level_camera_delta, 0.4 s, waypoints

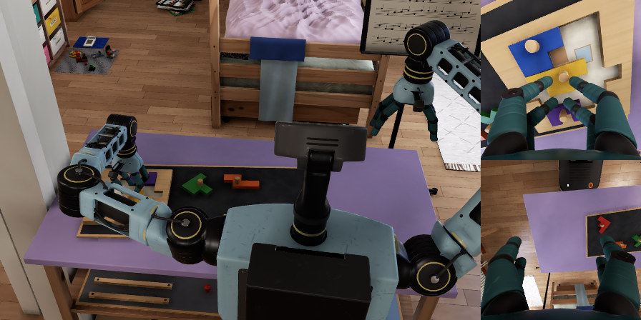R 383 686 950, 0 100 0, -99 0 15, 112, tips 19 -66 131, 19 66 131, -19 66 131, -19 -66 131. L -309 1037 1125, 0 100 0, -94 0 33, 23, tips 18 19 131, 19 -20 131, -19 -12 129, -19 12 129. Base. Camera 1860, 1 64 77, 100 -1 0

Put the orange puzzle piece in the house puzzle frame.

R500500500i500500500m500500500r500500500 L652479543500472501521t500511500i500489500m500483502r500517502 B500500500
